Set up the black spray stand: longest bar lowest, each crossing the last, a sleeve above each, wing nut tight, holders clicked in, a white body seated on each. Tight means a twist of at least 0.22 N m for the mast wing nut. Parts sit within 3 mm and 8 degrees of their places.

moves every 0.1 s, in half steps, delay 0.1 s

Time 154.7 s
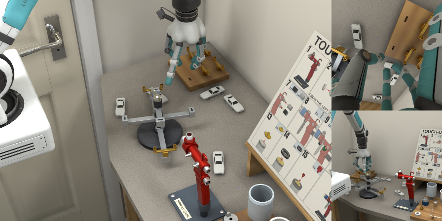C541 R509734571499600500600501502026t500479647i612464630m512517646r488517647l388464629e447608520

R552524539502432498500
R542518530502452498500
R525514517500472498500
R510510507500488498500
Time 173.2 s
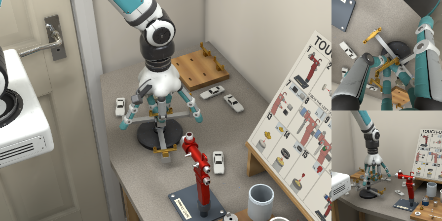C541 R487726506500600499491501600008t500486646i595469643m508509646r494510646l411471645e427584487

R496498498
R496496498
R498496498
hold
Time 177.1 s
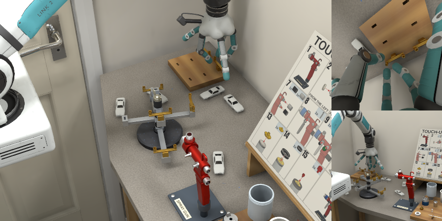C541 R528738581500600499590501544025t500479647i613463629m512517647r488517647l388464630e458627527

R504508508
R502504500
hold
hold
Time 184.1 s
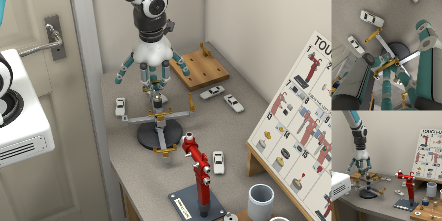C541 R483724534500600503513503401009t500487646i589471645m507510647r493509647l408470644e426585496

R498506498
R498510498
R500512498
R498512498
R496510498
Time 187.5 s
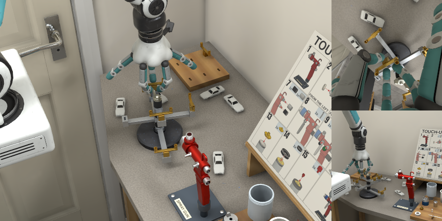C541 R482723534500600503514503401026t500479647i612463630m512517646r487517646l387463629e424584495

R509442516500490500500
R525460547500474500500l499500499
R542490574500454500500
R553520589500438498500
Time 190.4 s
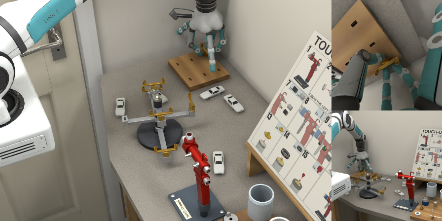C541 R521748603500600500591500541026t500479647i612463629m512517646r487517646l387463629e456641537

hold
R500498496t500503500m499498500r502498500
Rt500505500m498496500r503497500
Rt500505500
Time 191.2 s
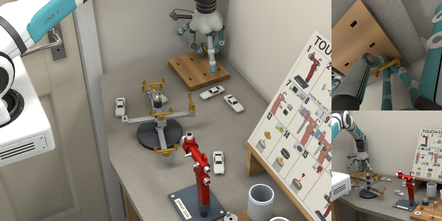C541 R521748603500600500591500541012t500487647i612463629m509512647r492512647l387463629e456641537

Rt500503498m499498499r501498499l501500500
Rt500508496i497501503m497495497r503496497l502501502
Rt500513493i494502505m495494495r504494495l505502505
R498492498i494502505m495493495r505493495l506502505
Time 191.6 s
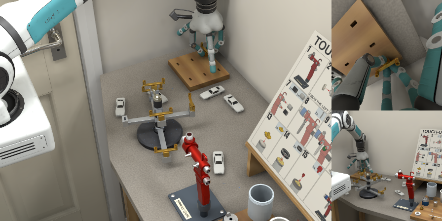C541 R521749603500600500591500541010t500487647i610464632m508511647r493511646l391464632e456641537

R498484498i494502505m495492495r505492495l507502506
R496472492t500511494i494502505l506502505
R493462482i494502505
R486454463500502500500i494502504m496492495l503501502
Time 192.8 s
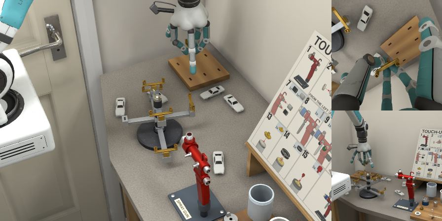C541 R506720565501600501595499532009t500488647i592470644m507511646r493511646l403469642e440598512

R457446404498510502500i497501501
R447454405498510502500
R437462407498510500500
R427474412500510500500
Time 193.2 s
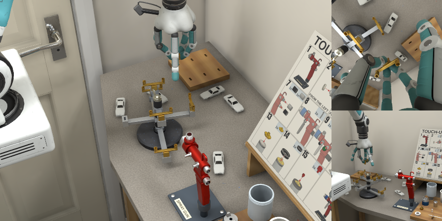C541 R494710545501600500597499524009t500488647i589471645m507511646r493511646l403469642e427586498

R419486416500508502500
R415494421498508502500m497491495r503491495
R412500423498508502500
R416516429498508500500
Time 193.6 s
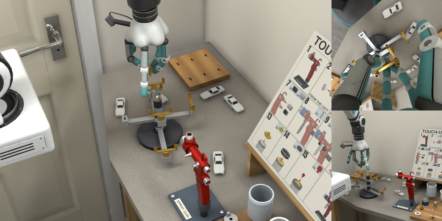C541 R476709527500600501598499518009t500488647i589471645m508511646r492511646l403469642e410579486

R426540436498506500500
R445556453500506502500
R470562474500504502500
R487554489
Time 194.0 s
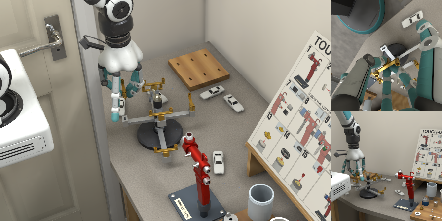C541 R464720517500600501599500514009t500488647i589471645m508510646r492511646l403469642e408578484

R496536494
R500518496500502500500
hold
R500500498
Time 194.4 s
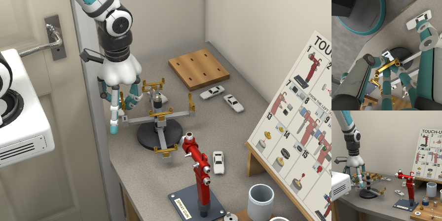C541 R463726517500600500599500513009t500488647i589471645m508510646r492511646l403469642e413580487

hold
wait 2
R500510496500500502500
R500520496498502504500
R500522496498502504500
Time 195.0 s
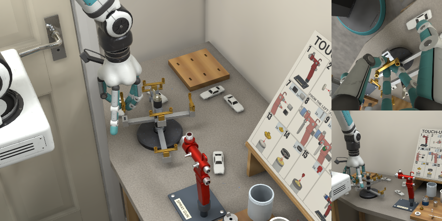C541 R463727517499600500599501513009t500488647i589471645m508510646r492511646l403469642e416580489

R500518498
R500514496
R500510496
R498508498
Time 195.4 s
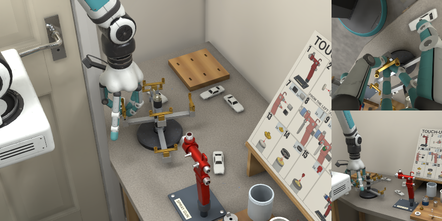C541 R463731516498600499599502512009t500488647i589471645m508510646r492511646l403468642e419582491

R498506498
hold
hold
hold
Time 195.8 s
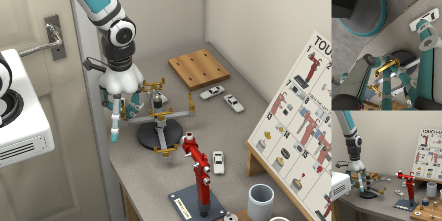C541 R463732516498600499599502512009t500488647i589471645m507510646r493511646l403468642e420582491

R500506498m498492496r502491496
R500512498
R500512498
R500512496
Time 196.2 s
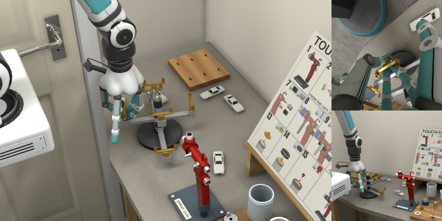C541 R463734517498600499599502512009t500488647i589471645m508510646r492510646l403468642e421582492

hold
hold
R498500498
R498494498
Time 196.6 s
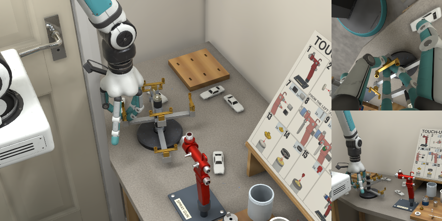C541 R463734516498600499599502512009t500488647i589471645m508510646r492510646l403468642e422583492

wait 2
Rt500509495m498494497r502493497l498499499
Rt500503498m499498499r501498499l499500500
Rt500499500m501500500r500501500
Rm501500500l501500501
Rt500499500m501501500r499500500
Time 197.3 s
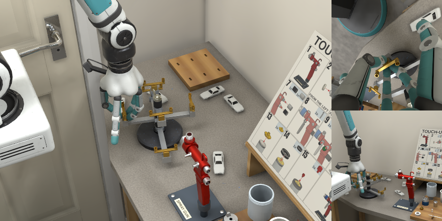C541 R463734516498600499599502512013t500485647i589471645m508512647r492512647l403468642e421582492

Rr499500500
Rt500497499i502499499m502502499r497502499l498500499
Rt500493499i509497496m504505499r495506499l494498496
Rt500491500i513496493m506508500r494508500l492498494
Rt500489500i513496492m507510501r493509501
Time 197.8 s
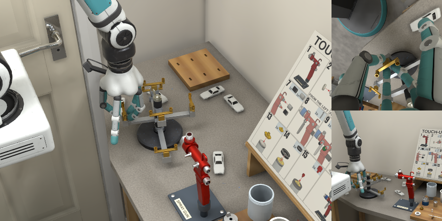C541 R463734516498600499599502512025t500479646i597468641m512516646r488517646l399467639e421582492

Rt500489500i512496491m507510501r493509501l491497492
Rt500489500i511496491m507510500r493510500l491497492
Rt500490500m507509500r493509500l492497493
Rt500493500i505498496m504506500r496506500l495498496
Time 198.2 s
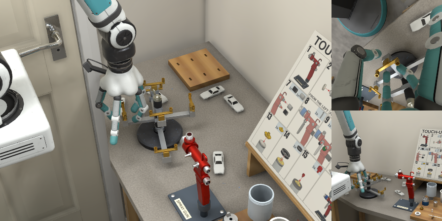C541 R463734516498600499599502512052t500465647i610464631m520528646r480528646l394466635e421582492

hold
Ri501500499m501501500l496499497
Rl496499496
hold
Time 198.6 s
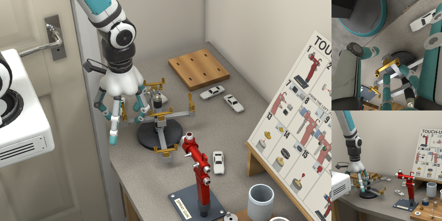C541 R463734516498600499599502512060t500462646i611464631m522531646r478530647l390464632e421582492

R500496498i503499497l496499496
R500488498l496499496
R500478498
R500458498500498500500i502499498
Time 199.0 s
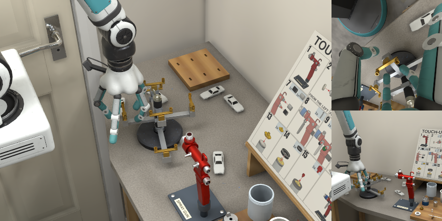C541 R463731517498600499599502512060t500462646i612464630m522531646r478531647l390465632e419581491

R500440500500496500500
R511426517500494500500i501500499
R524422541500492500500
R540444568498488498500
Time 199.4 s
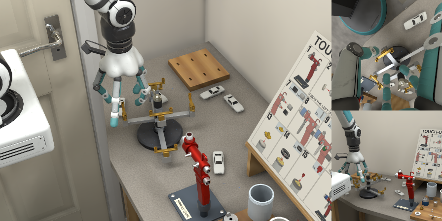C541 R466716521498600499599502517060t500462646i612464630m523531646r478531647l390465632e409579485

R553470587498486498500
R559484597498484500500i502499498
R559486597500482498500
R557486597500482498500
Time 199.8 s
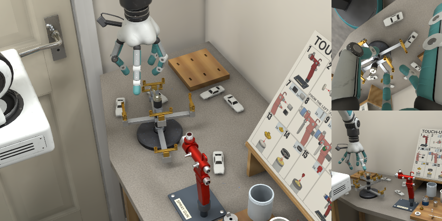C541 R478711542500600497596501528060t500462646i612463630m523531646r478531647l390465632e418582495

R555490595500484498500i501500499
R551512589500484498500
R544538576500484498500
R527572545500484496500
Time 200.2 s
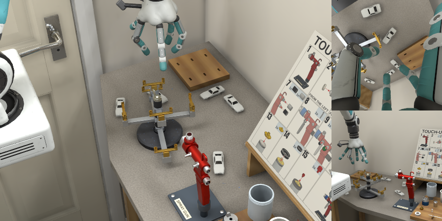C541 R490714562501600495592501540060t500462646i612464630m523531646r478531647l390465632e429590509

R509600514500486496500
R496608496500488498500
R489602491500490498500
R477576485502494498500
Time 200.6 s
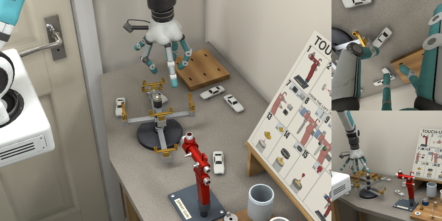C541 R490737563503600494587500549060t500462646i611464631m523531646r478531647l390465632e438600518

R463548482
R469526484
R483514489
R494506494
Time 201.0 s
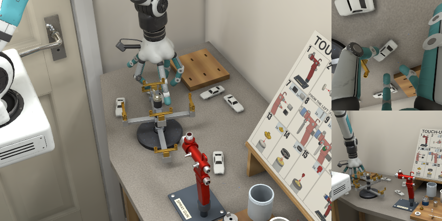C541 R484745561503600495587500549060t500462646i611464631m523531646r478531647l390465632e438601520

hold
hold
hold
R498506498
R498518498
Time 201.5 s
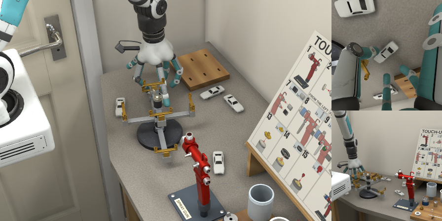C541 R484746561503600495587500549060t500462646i611464631m523531646r478531647l390465632e439602520

R500528498
R500534498
R500530496
R498518496
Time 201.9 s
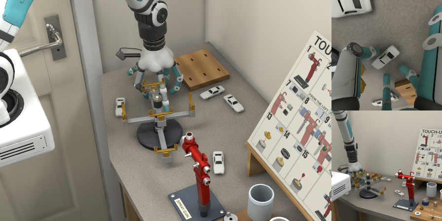C541 R484753561503600495587500549060t500462646i611464631m523531646r478531647l390465632e442606523

R498508498
hold
Rm501501501
hold
Rt500501500m501500501r501499500l497499497
Rt500505500m498497501r503496500
hold
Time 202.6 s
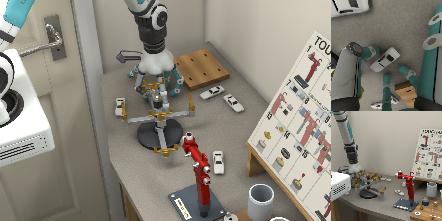C541 R484753561503600496587499549058t500462646i611464631m522530646r478530647l390465632e442606523

Rt500505500r503496500
Rt500505500m498496500r503496500
Rt500505500m498496500r503496500
R498502494t500505500m498497500r503496500
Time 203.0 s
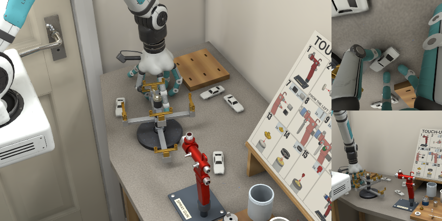C541 R484753561504600496587499549047t500469646i611464631m520527646r482525647l390465632e442606523

Rt500505500m498497501r503496500
Rt500504500m498497501r503496500
Rt500505500m498497501r503496500
Rt500505500m497497500r503496500
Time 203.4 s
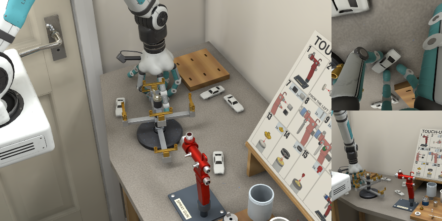C541 R485753561504600496587499549037t500475646i611464631m518524646r485521647l390465632e442606523

Rt500505500m497496500r503496500
Rt500505500m497496500r503495500
Rt500499500m497497500r500499499
Rt500501500m499500500r501498499
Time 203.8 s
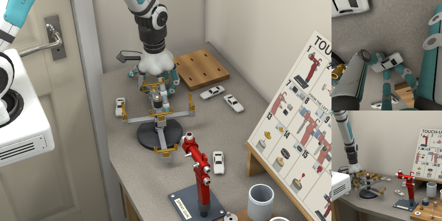C541 R484753561503600496587499549029t500479647i611464631m515520646r487518647l390465632e442606523

Rt500505497i500500499m498498498r503495497l498499498
Rt500509496i497501502m497496498r505492496l501500501
Rt500511495i494502505m496494497r506491495l505501504
R498498496i495502504l506502505
R498490496i496501503l506502505
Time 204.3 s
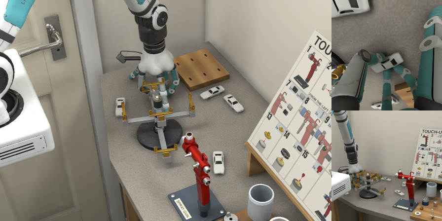C541 R484754561503600495587500549027t500480646i604466637m514519646r489518647l393465635e442606523

R502478498l506502504
R516466505i499500500m498494498r504490496
R529452510
R527424511r503490496l505502503
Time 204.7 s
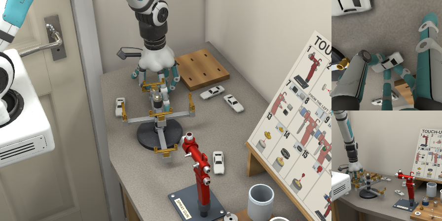C541 R487748562503600495587500549026t500480646i598468641m513519646r489518647l400468640e441604521

R518398507i503499498l506502504
R508382500
R502376498500504500500m499495498r503490495l504501502
R500376498500514500500
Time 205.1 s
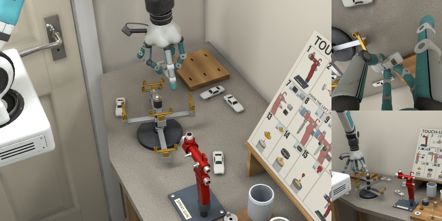C541 R490726563503600496587499549026t500480646i597468642m513519646r489517647l406469643e432593512

R504382502500528502500
R527402517502554502500l502501501
R548428527502576500500
R549464523502586502500
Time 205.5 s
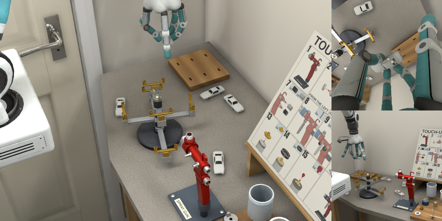C541 R494703566502600496598499520026t500480647i598468641m513519646r489517647l408470644e429590508

R535488508502586502500
R499498478502586500500r502490496l502500500
R461498452502588500500
R443496439500588500500
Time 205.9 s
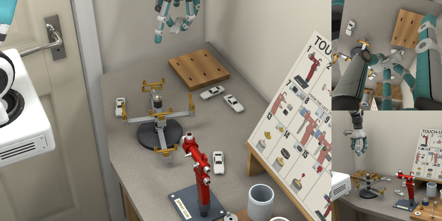C541 R498700565498600497590500456026t500480647i598468641m513519646r488517647l410471645e429589506

R440498437500586502500
R436504435498586502500
R436512433498584502500
R449546447498568502500m500494498r502489496
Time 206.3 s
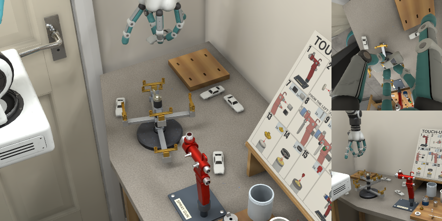C541 R484701552496600498543500410026t500480647i598468641m513519646r488517647l411471645e419583496

R468580466498548502500
R485590483498524502500
R496578492500508502500
R500554496
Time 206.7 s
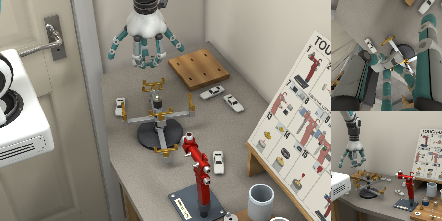C541 R478717546494600499514500401026t500480647i598468641m513519646r488517647l411471645e425585500

R500530496
R498510498
R498502498
hold
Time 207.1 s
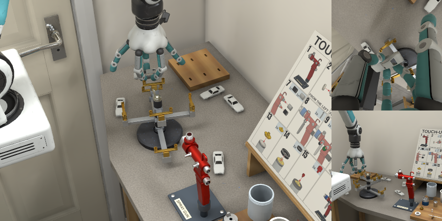C541 R478723546494600499514500401026t500480647i598468641m513519646r488517647l411471645e427587502

hold
R504508508494494498500m501495498r501489495l500500501
R509520516488490499500
R509526518488488501500
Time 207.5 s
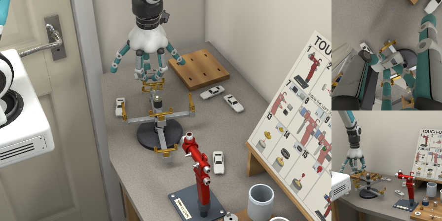C541 R479726547495600494518495402026t500480647i598468641m514519645r488516647l410471645e429589506

R507528514492490498500
R502528506
R500526500
R500520498500500500500
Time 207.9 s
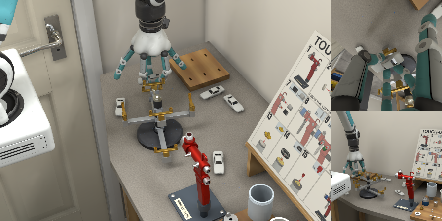C541 R480732550496599490522492403026t500480647i598468641m514519645r488516647l411471645e433593511

R500516496
R498510498
R498506496
R498504496
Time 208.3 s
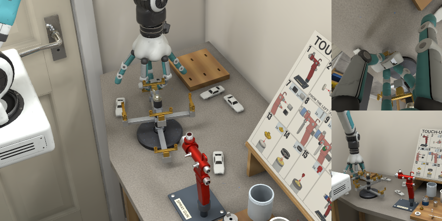C541 R480735549495599490522491403026t500480647i598468641m514519645r488516647l411471645e435594512

R500504498
R500502498
Rt500511494m502495499l500500499
hold
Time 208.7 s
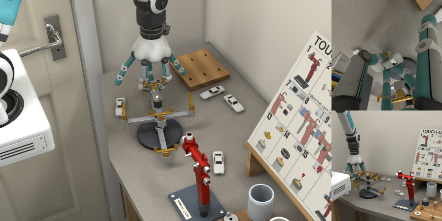C541 R480736549495599490522491403026t500480647i598468641m514519645r488516647l411471645e435595512

hold
R498500498t500505498i501500499m501498500r500495498l499500500
R498502498t500500501i501500500m499500500r500499500l500500501
Rt500499500m500500499r499500500
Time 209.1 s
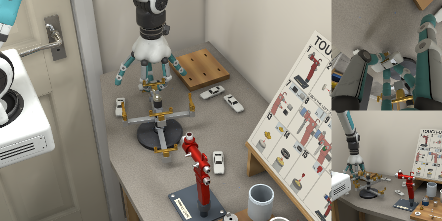C541 R480736549495599490522491403027t500479647i597469642m514519646r488517647l410471645e435595512

Rm501501500r499501500
Rt500499499
R500496498i499500501m502501500r499501500
R500488498t500495500i500500501m503504500r496504500l499500499
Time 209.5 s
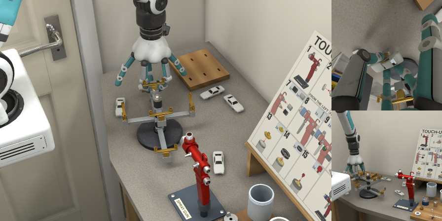C541 R480736550495599490522491403031t500477647i598468641m515520646r487518647l411471646e435595512

R500474496t500494500i507497495m504505501r496505500l489496493
R498450496500498500500i511496492m503504501l483495490
R492434496502490500500t500498500i508497494l482494488
R470446498506458502500m500500501r500501499l488496491
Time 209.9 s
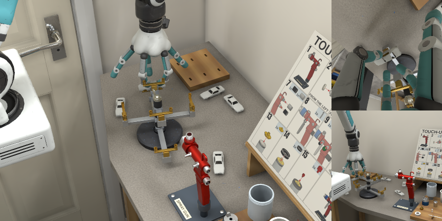C541 R480727549496599490526492404042t500472647i606465636m518525646r483523647l395466636e430590508

R446466495508422506500i504499496m499499500
R436484496508404506500i504499496m498498500l496499497
R438496495510400503500i506498495
R442506495510400501500m499499500l496499496
